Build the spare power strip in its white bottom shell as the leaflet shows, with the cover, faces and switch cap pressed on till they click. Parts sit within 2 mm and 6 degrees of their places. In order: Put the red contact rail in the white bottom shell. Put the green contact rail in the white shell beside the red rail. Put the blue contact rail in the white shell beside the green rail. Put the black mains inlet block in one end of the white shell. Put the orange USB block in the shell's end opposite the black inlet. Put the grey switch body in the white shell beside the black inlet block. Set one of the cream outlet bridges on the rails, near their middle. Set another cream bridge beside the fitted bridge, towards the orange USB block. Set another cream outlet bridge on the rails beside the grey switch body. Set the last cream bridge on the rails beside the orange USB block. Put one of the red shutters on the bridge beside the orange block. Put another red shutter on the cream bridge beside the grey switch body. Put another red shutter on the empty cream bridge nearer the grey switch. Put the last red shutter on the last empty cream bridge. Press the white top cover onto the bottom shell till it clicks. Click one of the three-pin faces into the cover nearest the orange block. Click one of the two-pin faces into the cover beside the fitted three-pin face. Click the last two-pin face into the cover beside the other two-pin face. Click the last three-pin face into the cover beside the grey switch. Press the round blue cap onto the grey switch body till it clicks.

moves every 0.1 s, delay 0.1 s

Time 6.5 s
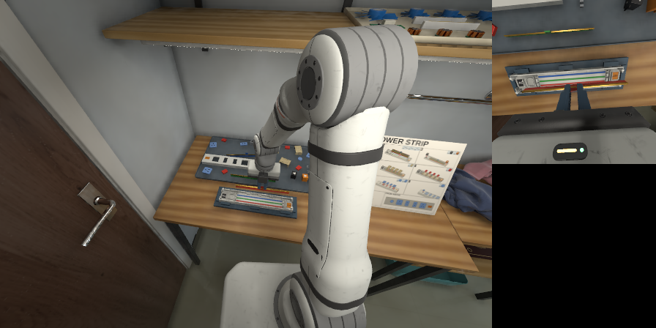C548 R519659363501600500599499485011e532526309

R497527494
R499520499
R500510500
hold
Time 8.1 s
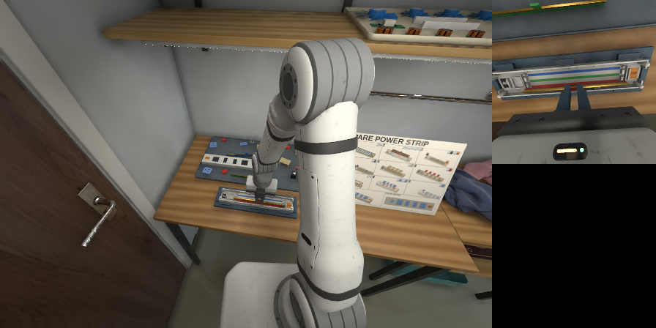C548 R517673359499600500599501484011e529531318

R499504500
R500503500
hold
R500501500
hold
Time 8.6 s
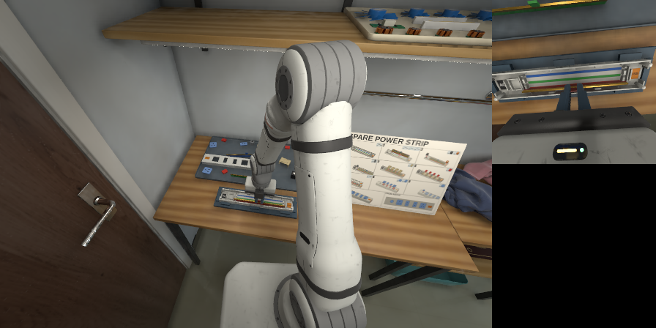C548 R517674359500600499599499484011e528532320

hold
R500501500500500500510
R500501500500500500507
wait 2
R500496500
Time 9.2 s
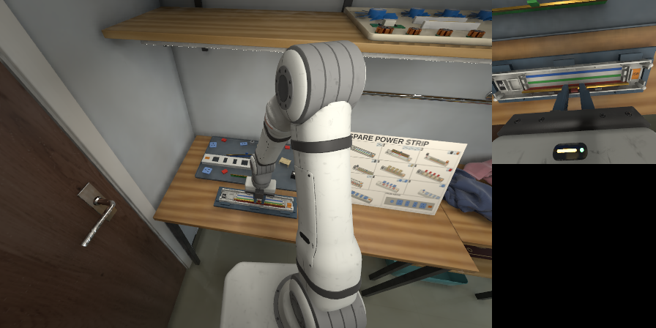C548 R517675359500600499599499484018e528532320

R499488500
R499480505
R498474514
R496477529501500500504
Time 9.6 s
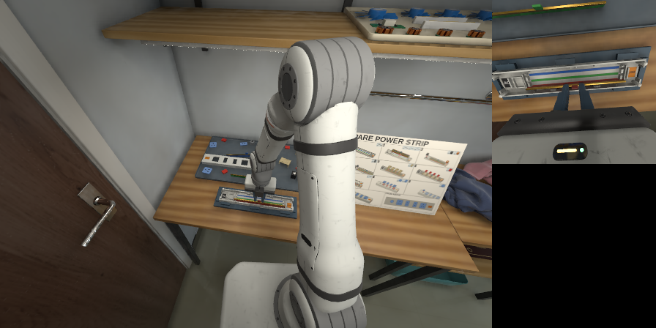C548 R517670359500600499599499484018e529530317

R494485543
R492494553500501500500
R492500557
R492506552
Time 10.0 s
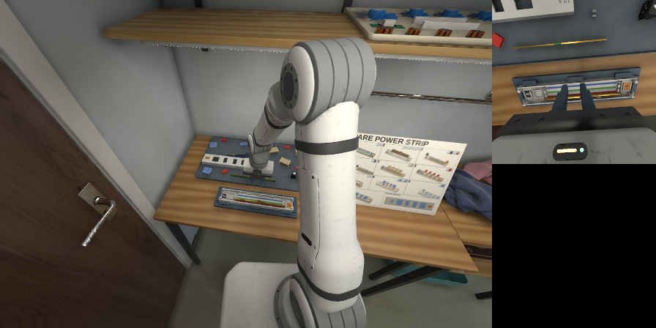C548 R514663375501600500599500484022e529532319

R494513542
R496518529
R498519514
R499513504
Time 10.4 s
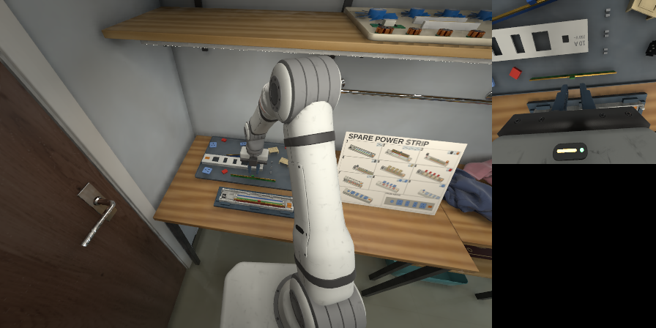C548 R512669394501600499599499483022e526543333

R499506500
R500501500
hold
hold
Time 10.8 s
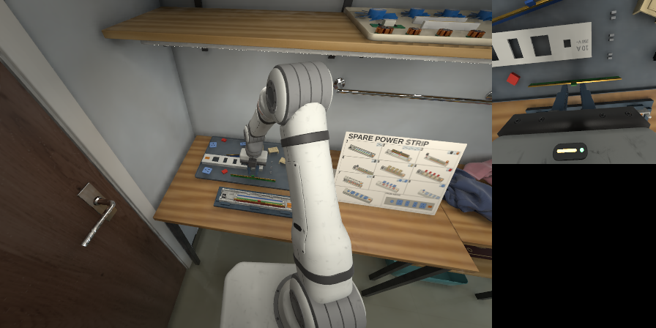C548 R512672394501600500599499483022e526543334

hold
R500505500
R500510500
R500512500
R499512500501500500500
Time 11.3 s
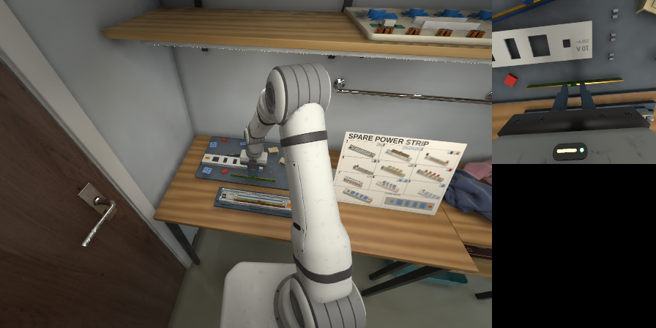C548 R512674394501600500599499484022e526544335

R500509499
R500506499
hold
R500501501
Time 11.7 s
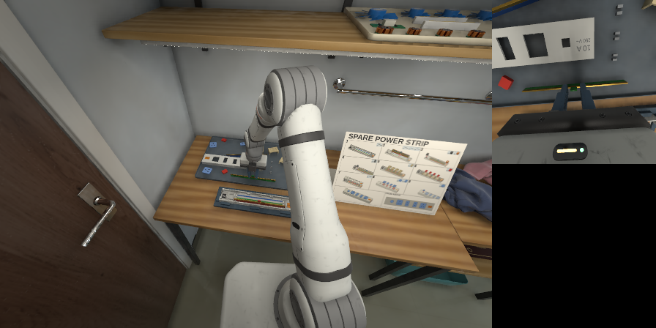C548 R512678394501600501599500484022e525546337

R500500500500500500477
R500500500
hold
hold
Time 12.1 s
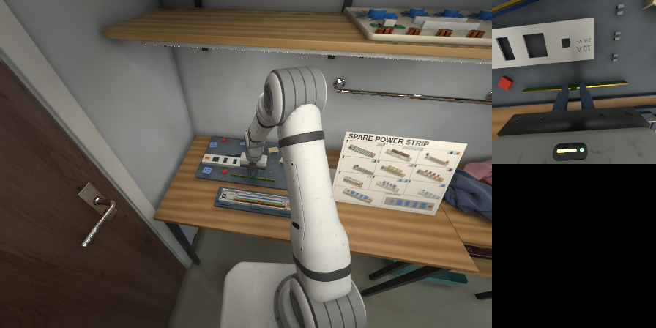C548 R511678394500600501599500483016e525546337

hold
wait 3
R500493500
R500485500
R500474500
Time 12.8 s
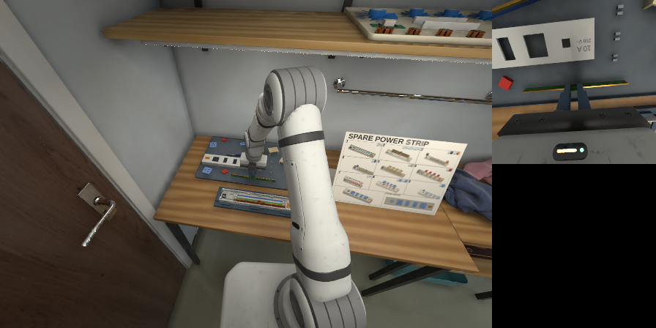C548 R512677394501600501599500484011e525546337

R500466498
R501463493
R503466484
R506474471
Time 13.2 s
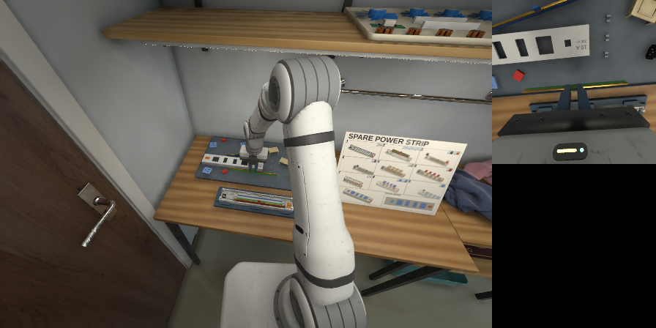C548 R512664393500600501599500483011e527539329

R508483460
R509492452
R509499450
R508507455
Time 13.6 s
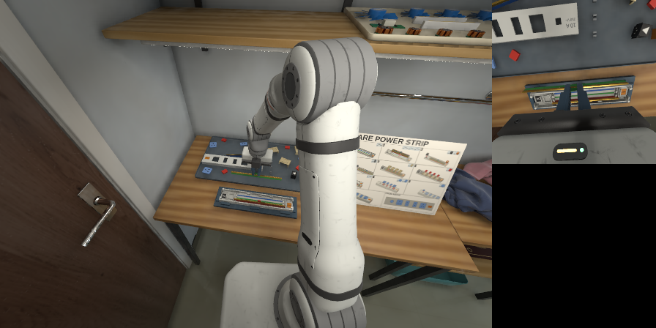C548 R515657376500600501599500484011e531528313

R506514463500500500500
R504522477
R502526488
R501524496
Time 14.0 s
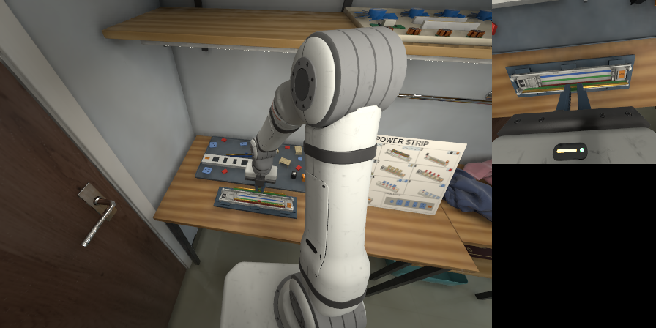C548 R517662363500600502599500484011e531527311

R500517499
R500509500
hold
hold
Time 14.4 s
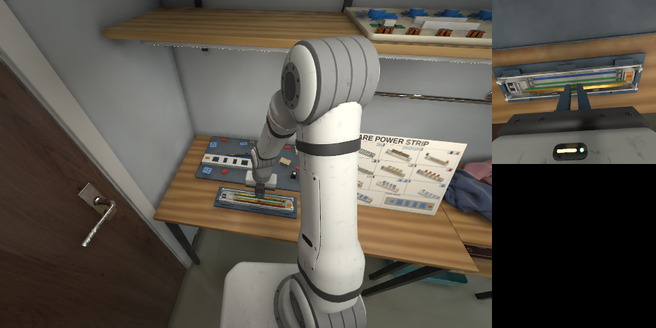C548 R517670362500600501599500484011e529530317

hold
hold
R500502500500499502500
R500504500
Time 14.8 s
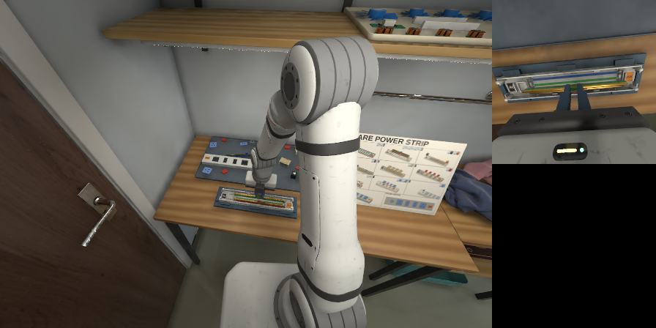C548 R517670362499600501599501484011e529530317

R501505500500500502500
R500505500
R501504500500500501500
R502502499
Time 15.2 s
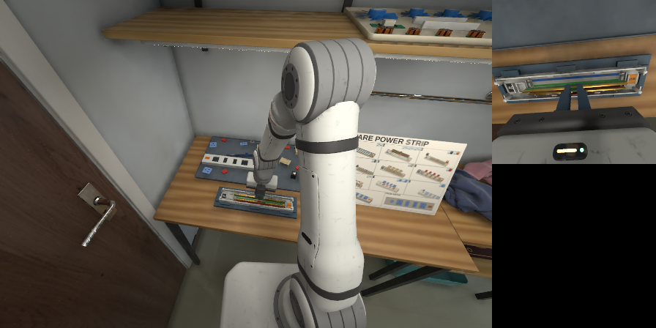C548 R518672362497600501599503484011e530531319

R502501499500500499500
R501502500
R500504500499500498500
R500504500499500498500
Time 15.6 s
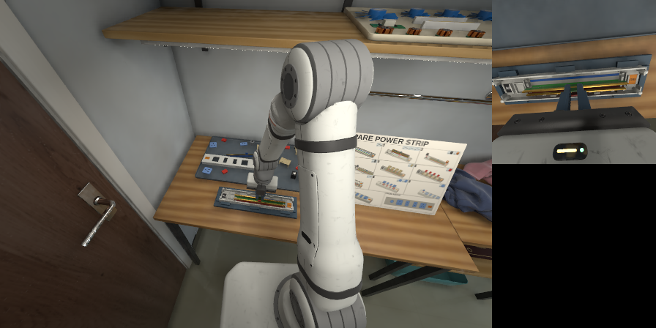C548 R518673362498600501599502484011e530532319

R499504500
R500503500
R500502500
hold
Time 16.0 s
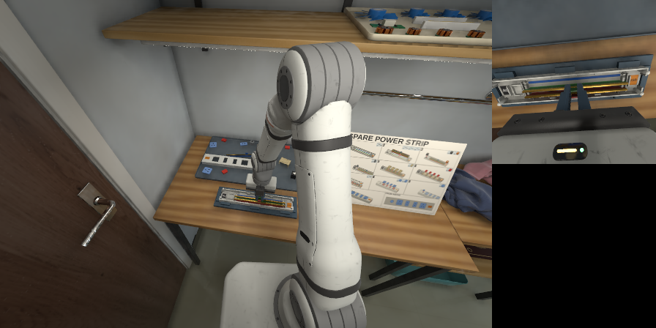C548 R518674362500600500599500484011e528533321

hold
R500501500500500500510
R500501500500500500507
hold
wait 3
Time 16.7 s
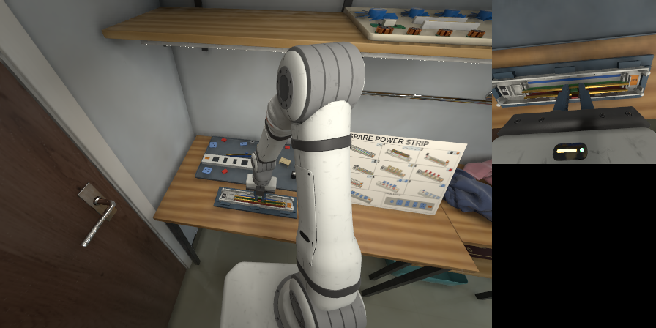C548 R518675362500600500599500484018e528533321

R500496500
R500488500
R499480505
R497474514500499500500
R494477528500498500504
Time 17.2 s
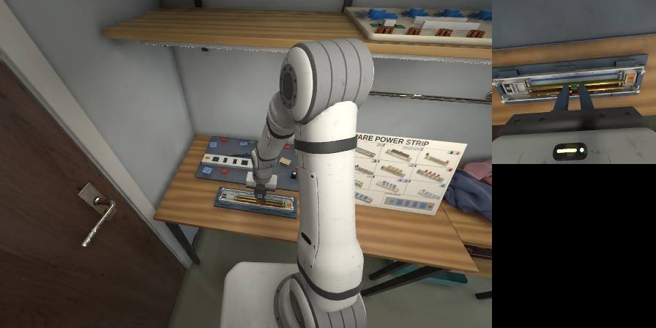C548 R518670363500600501599500484018e529531318

R491485542500497500500
R489494552500496500500
R489498556500496500500
R489499557500496500500
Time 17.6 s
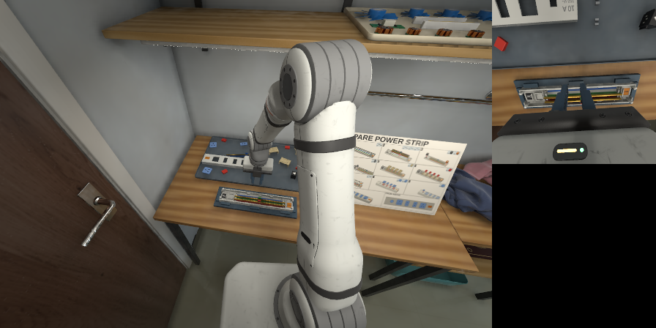C548 R514663379500600500599500488022e529533321

R488500557500496500500
R488501557500497500500
R488500556501497500500
R489500556501496501500
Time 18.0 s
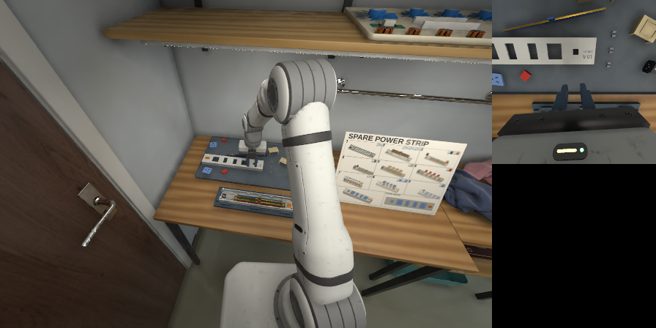C548 R510663402500600500600500493022e526543334

R489501556501496501500
R490506551500497500500
R492513542500497500500
R494518528
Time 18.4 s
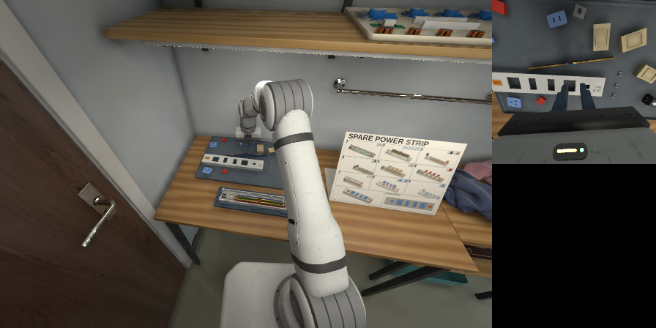C548 R505664424500600500600500498022e523558347

R497519514501499500500
R499513505
R500506501
hold
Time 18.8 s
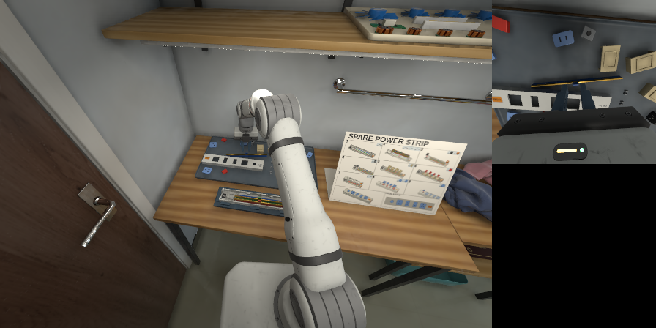C548 R503671432500600500600500500022e522568353

hold
hold
hold
R502504499
R503508498500499500500
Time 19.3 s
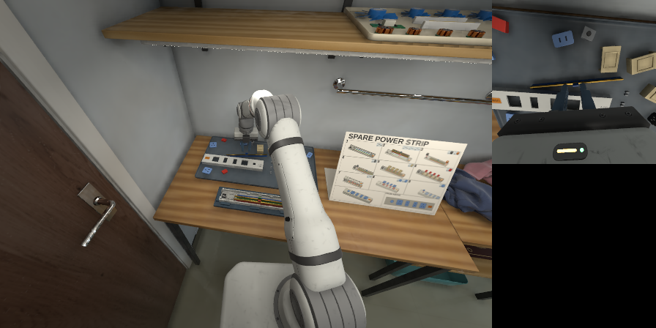C548 R503672432500600500600500500022e522568353

R503512498
R501512499
R500510500
R500507500
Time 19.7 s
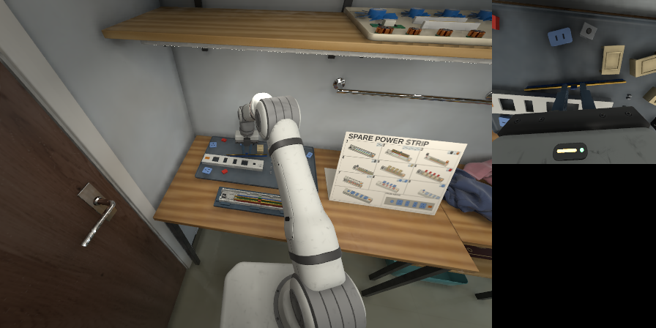C548 R504676432500600500600500501022e522569354

R500504500
hold
hold
R500499500500500500477
hold
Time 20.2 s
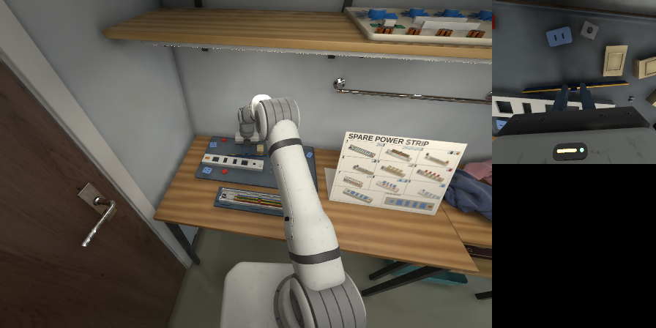C548 R504678432500600500600500501022e522571354

hold
hold
hold
hold
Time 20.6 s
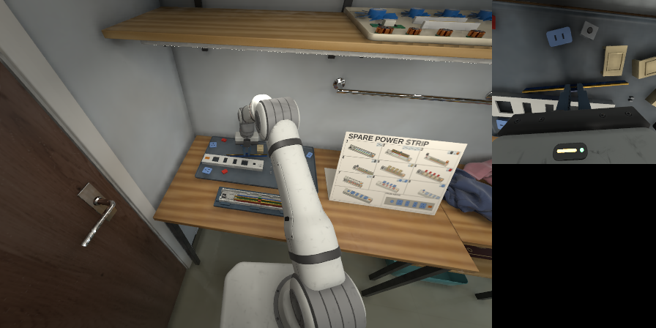C548 R504678432500600500600500501011e522571354

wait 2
R500492500
R500482500
R500468499
R501460497
R503460487500501500500
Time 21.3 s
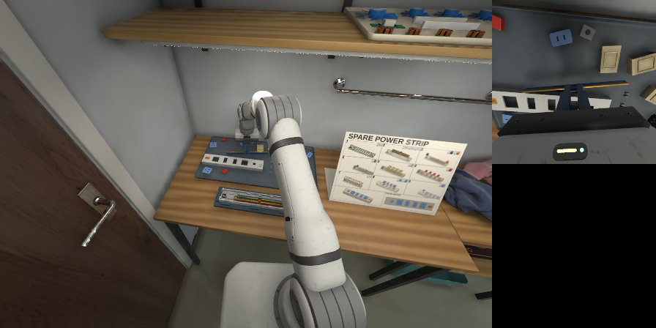C548 R504671432500600500600500501011e523567352

R505467474500502500500
R508478459500503500500
R511488449500504500500
R512495443500504500500
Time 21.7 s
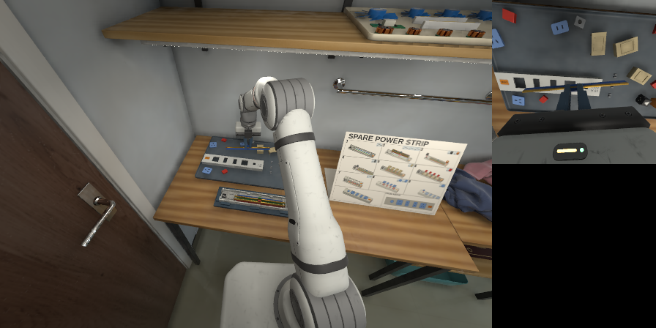C548 R506657422500600501600500499011e525553343

R512498442499504500500
R512500441499504500500
R512500442499505500500
R512499442499505500500
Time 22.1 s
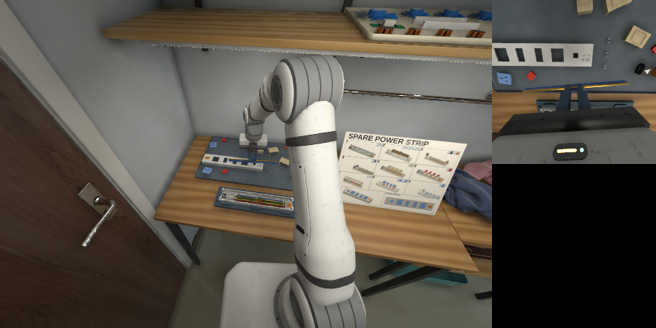C548 R512657396500600501600500492011e529535325

R512500442499504500500
R512505446499504500500
R510510452499503499500
R507520467499502499500
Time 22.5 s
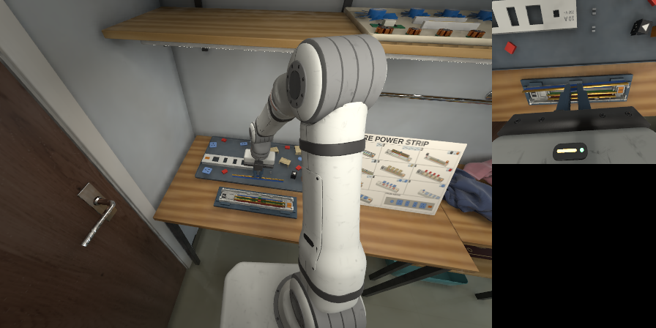C548 R517658373500600500599501486011e531528313

R504528482500501500500
R501528493
R500520498
R500510499
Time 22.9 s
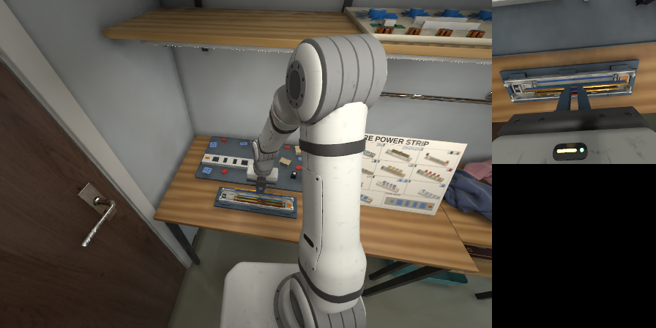C548 R518667366500600500599500484011e530530316

hold
hold
hold
R499502501500501501500
R499505501500501502500
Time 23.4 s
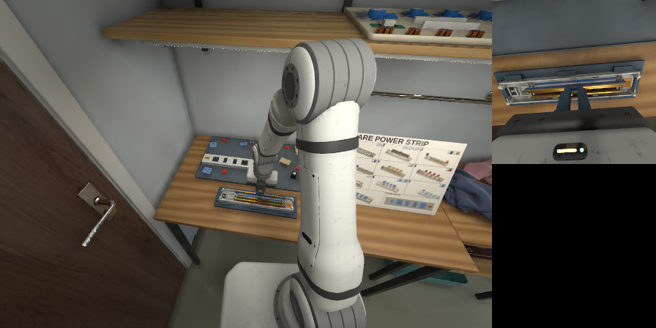C548 R518670366500600500599500484011e530531319

R500506500
R500505500500500501500
R501503500
R502501500
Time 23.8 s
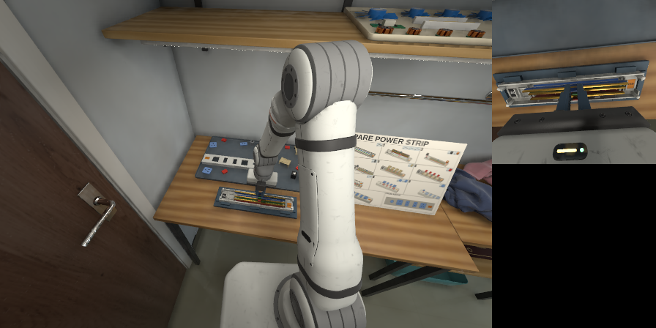C548 R518672366498600500599502484011e530532321

R502501499
R501502499500500499500
R500504500499500498500
R500505500499500498500
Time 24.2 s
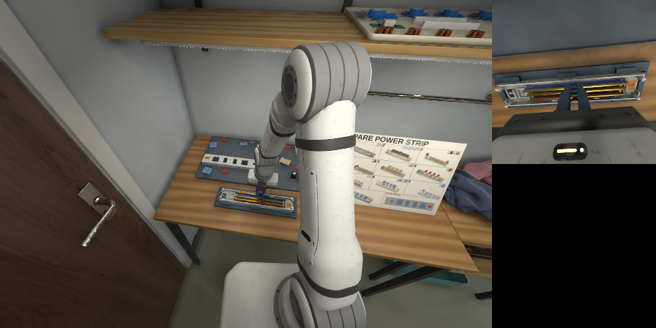C548 R519673366498600500599502484011e530533321

R500504500
R500503500
hold
hold
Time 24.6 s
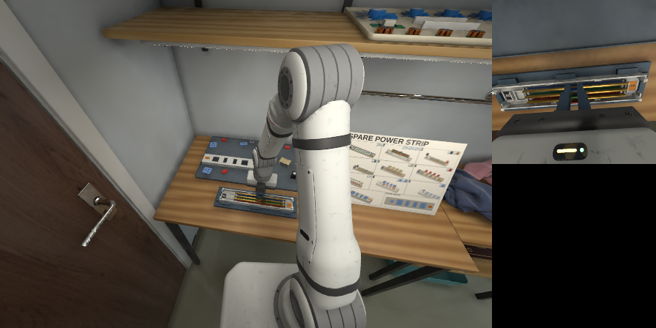C548 R518674366500600499599500484011e529534323

R500501500500500499510
R500501500500500499507
R500501500500500500500
hold
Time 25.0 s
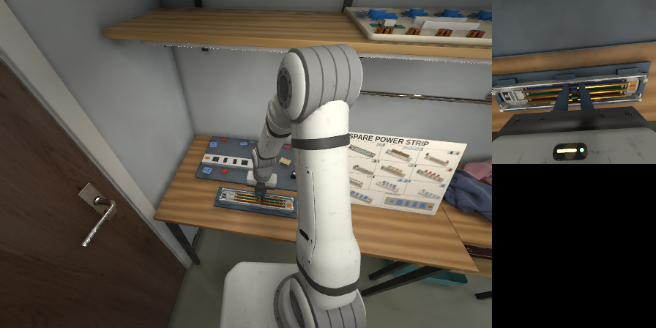C548 R518675366500600499599499484018e529534323

R500498499
R500493500
R501486501
R506478505501501500500
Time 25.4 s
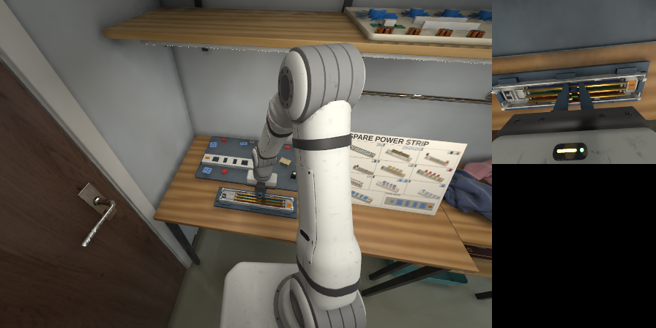C548 R519672366500600499599500484018e529533321

R513475509500502500500
R524480518500504500500
R534488526500505500515
R541495530500506500500
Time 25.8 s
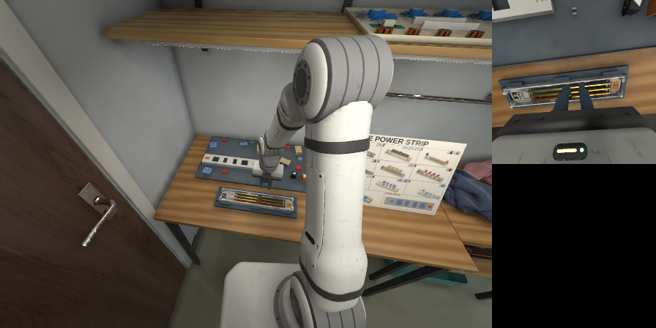C548 R526664371500600500598500480018e533530317

R543498531500506500500
R543499532500506499500
R543500533500506499500
R542502532500506499500
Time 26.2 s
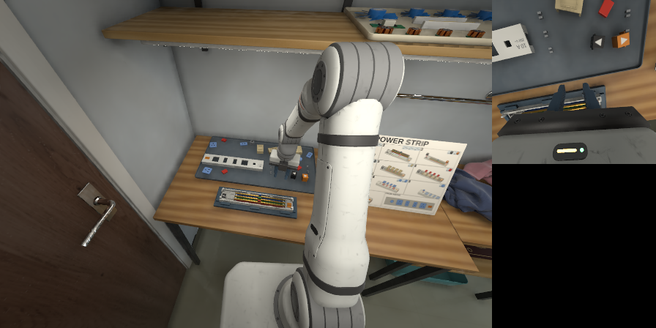C548 R543663384500600499596500472033e542533323

R540504530501506500500
R533510525501505500500
R525516518
R514519510500502499500
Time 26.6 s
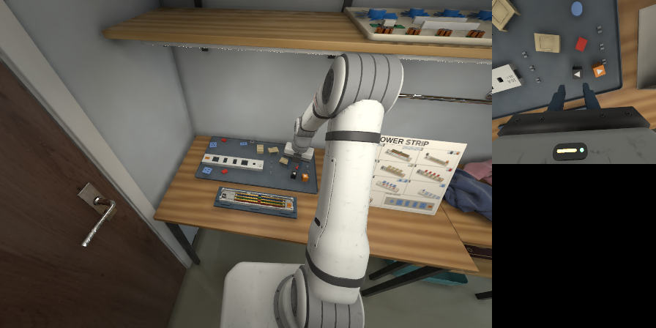C548 R559667396500600500593500464033e551541333

R506516504
R501509500
hold
hold
